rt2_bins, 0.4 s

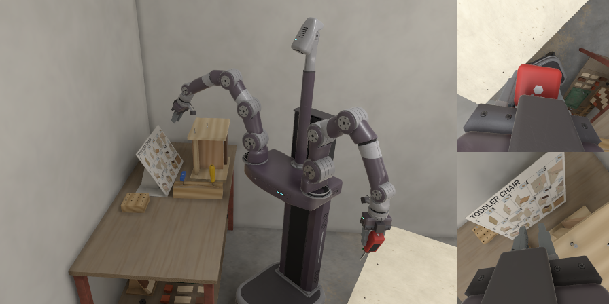R 205 -679 1161, 15 -47 -87, -95 -30 0, 22. L 89 480 988, 0 0 -100, 77 -64 0, 46. Base. Camera 1185 944 1908, -57 -68 -45, -77 64 0

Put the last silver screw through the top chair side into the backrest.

0 209 138 127 127 127 156 195 128 128 128 128 128 128 158 128 128 128
